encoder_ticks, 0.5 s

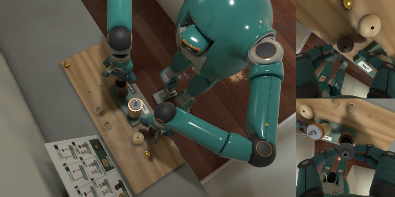R joints 137 37 -116 90 132 -62 130, 468 -11 209, 2 3 -100, 34 -94 -2, 37, tips 0 -27 129, 12 27 130, -12 27 130. L joints 82 67 -73 112 -93 82 13, 435 214 73, 0 0 -100, 64 -77 0, 58, tips 0 38 136, 12 -37 137, -12 -37 137. Torso joints 467. Base. Camera 647 326 1010, -25 -24 -94, -84 54 9
3608,2465,723,3071,3550,1339,3531,37,0,-27,129,12,27,130,-12,27,130,2986,2813,1221,3322,992,2976,2192,58,0,38,136,12,-37,137,-12,-37,137,467,0,0,2048

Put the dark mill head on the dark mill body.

3581,2477,733,3064,3561,1346,3515,22,0,-25,128,12,24,129,-12,24,129,2952,2795,1204,3308,951,2945,2192,57,0,38,136,12,-37,137,-12,-36,138,467,0,0,2048
